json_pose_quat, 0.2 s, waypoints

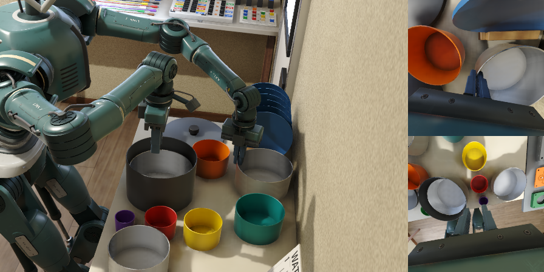R 375 -190 267, 0 0 -100, 0 -100 0, 26. L 589 55 71, 1 0 -100, 97 -26 1, 4. Base. Camera 518 -1336 1081, -2 83 -56, 99 8 8
{"right": {"position": [0.375, -0.190, 0.267], "rotation": [0.001, 1.000, 0.000, -0.001], "gripper": 0.026}, "left": {"position": [0.589, 0.055, 0.071], "rotation": [0.004, 0.793, 0.609, 0.002], "gripper": 0.004}, "base": [0.000, 0.000, 0.000]}

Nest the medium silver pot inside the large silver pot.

{"right": {"position": [0.374, -0.189, 0.267]}, "left": {"position": [0.589, 0.055, 0.101], "rotation": [0.002, 0.796, 0.606, 0.001], "gripper": 0.000}}
